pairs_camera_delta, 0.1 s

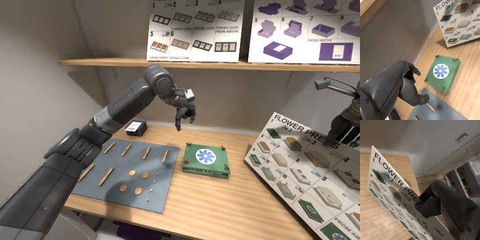R 496 75 403, -17 89 42, 83 -10 55, 0, tips 15 40 124, 17 53 125, 4 50 124, -12 47 120, -27 49 109. L 23 18 500, 0 85 53, -70 37 -61, 40, tips 15 -9 124, 15 -84 125, 6 -44 74, -10 -40 66, -21 -39 60. Base. Head 0 30. Camera 587, 0 -85 -53

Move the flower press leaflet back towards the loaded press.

R: position x=-8 y=+8 z=-14 rotation rx=-0.1 ry=-6.0 rz=-3.6 thumb thumb_x=+1 thumb_y=+24 thumb_z=-11 index index_x=+3 index_y=-17 index_z=-7 middle middle_x=+0 middle_y=-4 middle_z=-2 ring ring_x=+0 ring_y=-1 ring_z=+0 little little_x=+0 little_y=+1 little_z=+0 | L: position x=+0 y=+0 z=+0 thumb thumb_x=+0 thumb_y=+0 thumb_z=+0 index index_x=+0 index_y=+1 index_z=+0 middle middle_x=+0 middle_y=+0 middle_z=+0 ring ring_x=+0 ring_y=+0 ring_z=+0 little little_x=+0 little_y=+0 little_z=+0 | base forward=+0 left=+0 turn_left=+0.0
